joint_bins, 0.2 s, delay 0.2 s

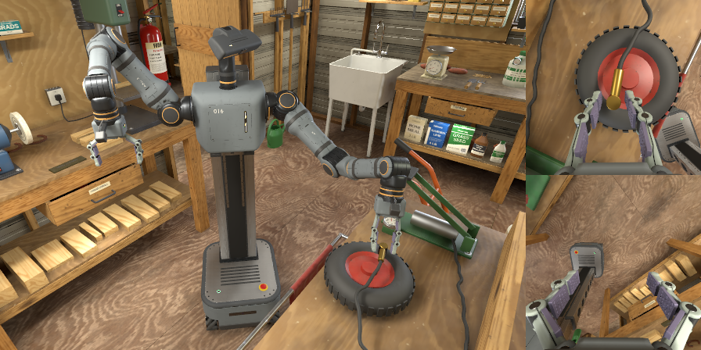R joints 4 145 111 144 -77 12, 402 -337 314, 0 0 -100, 0 -100 0, 106. L joints 44 34 74 39 -99 -25, 639 417 120, 38 -13 -91, -32 -95 0, 40. Torso joints 683. Camera 1312 -6 814, -84 9 -53, 11 99 -1

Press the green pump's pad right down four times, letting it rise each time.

128 128 129 128 129 129 255 128 128 128 128 128 128 95 138
